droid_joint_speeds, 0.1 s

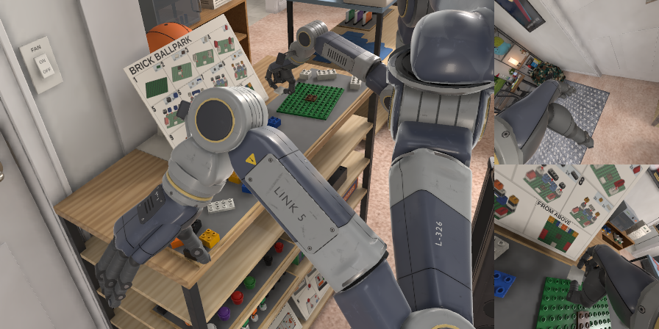R joints 74 26 -43 86 17 -67 0, 459 -506 51, 0 -1 -100, 87 -49 1, 16, tips 17 25 107, 18 67 108, 6 45 64, -10 42 58, -22 41 52. L joints 85 71 -61 119 53 -102 49, 402 410 296, 0 0 -100, -82 -57 0, 96, tips 15 12 123, 21 -106 124, 4 -106 125, -13 -107 122, -28 -104 102. Torso joints 687. Base. Camera 144 747 755, 27 -75 -60, -96 -28 -9

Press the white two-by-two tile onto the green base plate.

[-0.17, -0.07, 0.09, 0.05, -0.56, -0.10, 0.79, 0.99, 0.000, 0.000, 0.000, 0.000, 0.000, 0.000, 0.000, 0.000, 0.000, 0.000, 0.000, 0.000, 0.000, 0.000, 0.000, 0.00, 0.00, 0.00, 0.00, 0.00, 0.00, 0.00, 0.00, 0.000, 0.000, 0.000, 0.000, 0.000, 0.000, 0.000, 0.000, 0.000, 0.000, 0.000, 0.000, 0.000, 0.000, 0.000, 0.000, 0.000, 0.000, 0.00]
